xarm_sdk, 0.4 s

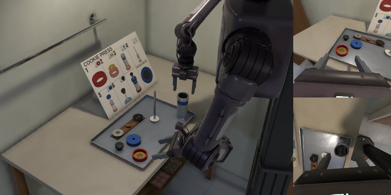R 257 -343 162, 0 0 -100, -99 15 0, 74. L 326 -28 71, 85 -11 -52, -12 -99 0, 84. Base. Camera 183 1030 1082, 15 -80 -58, -98 -18 0
right.set_servo_cartesian([257.1, -342.7, 162.0, 179.9, 0.1, -98.6])
right.set_gripper_position(571)
left.set_servo_cartesian([325.5, -28.0, 71.3, 179.6, -59.0, -6.7])
left.set_gripper_position(649)
base.move(0.0, 0.0, 0.0)

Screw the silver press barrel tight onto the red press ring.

right.set_servo_cartesian([258.9, -343.4, 130.7, 179.9, 0.1, -98.6])
left.set_servo_cartesian([364.7, -33.6, 49.2, 179.6, -59.0, -6.7])
